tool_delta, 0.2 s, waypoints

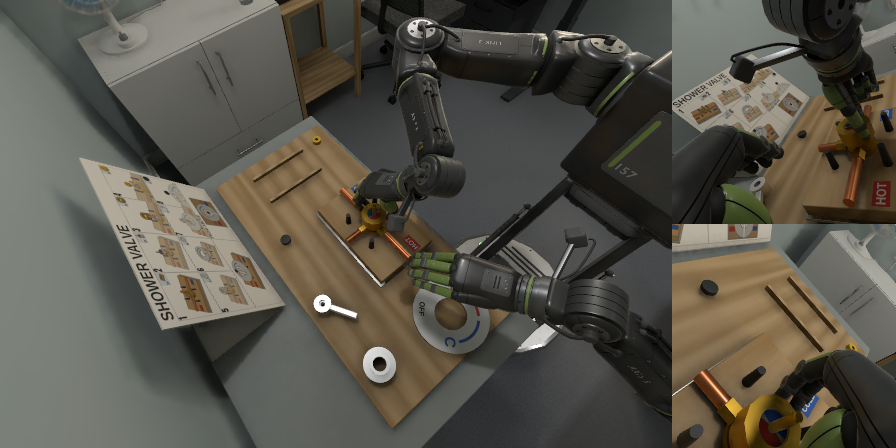R 48 627 357, 0 100 1, -82 0 58, 46, tips 9 15 124, 23 78 125, 6 75 124, -10 43 56, -22 42 51. L 164 571 192, -32 89 31, 88 41 -26, 96, tips 15 12 123, 21 -106 124, 4 -106 125, -13 -107 122, -28 -104 102. Camera 720, -6 88 46, 100 7 0

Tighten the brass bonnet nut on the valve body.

R505500499500501531487t516522497i498487498m500494499r500500500l500500500 L498500500
